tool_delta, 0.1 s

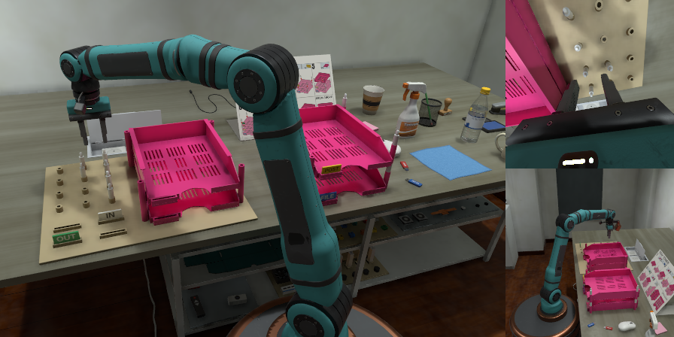R -438 579 1087, 1 100 0, -94 1 -34, 42. Camera 734, 2 52 85, 100 -4 0

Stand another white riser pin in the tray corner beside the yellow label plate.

R484548541499500500500
